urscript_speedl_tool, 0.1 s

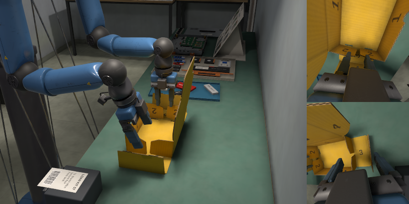R -43 527 789, 32 94 12, -25 20 -95, 94. L 35 575 1071, 3 100 -1, -97 3 26, 42. Base. Camera 657, -1 47 88, 100 2 0

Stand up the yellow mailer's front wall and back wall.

speedl(in_tool([-0.025, 0.034, 0.103, 0.03, -0.07, 0.01]), a=5) # right
rq_move(0) # right
speedl(in_tool([0.000, 0.000, 0.000, 0.00, 0.00, 0.00]), a=5) # left
rq_move(137) # left
set_base([0.000, 0.000, 0.00])
